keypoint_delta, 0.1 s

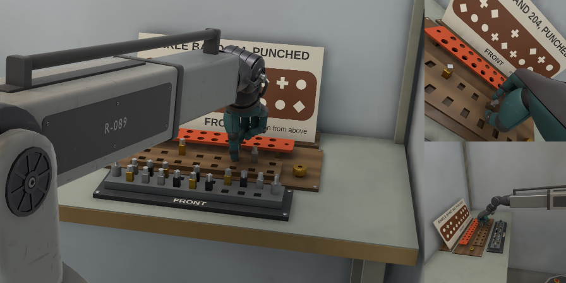R 63 571 1251, 0 100 0, 19 0 98, 9, tips 15 27 122, 15 68 123, 7 36 86, -8 31 79, -18 32 70. Base. Camera 604, 1 41 91, 100 -3 0

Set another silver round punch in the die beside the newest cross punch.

R500502500499500495501500504t500500500i500500500m500500500r500500499l500500501
